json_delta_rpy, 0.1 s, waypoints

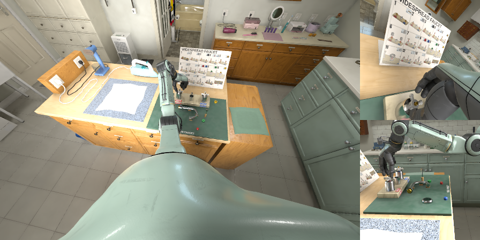R 800 -140 131, 0 0 -100, 42 -91 0, 37, tips 19 28 149, 31 85 150, 8 84 150, -13 51 67. Camera 100 -13 762, 55 -10 -83, -18 -98 0

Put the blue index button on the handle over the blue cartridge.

{"arm": {"position": {"x": -24.8, "y": 14.2, "z": 19.9}, "rotation": {"roll": 0.0, "pitch": 0.1, "yaw": -0.4}, "grip": 0.34, "thumb": {"thumb_x": 0.1, "thumb_y": -1.0, "thumb_z": 0.0}, "index": {"index_x": 0.0, "index_y": -1.0, "index_z": 0.0}, "middle": {"middle_x": 0.0, "middle_y": 1.0, "middle_z": -0.1}, "ring": {"ring_x": 0.0, "ring_y": -3.0, "ring_z": 7.0}}}
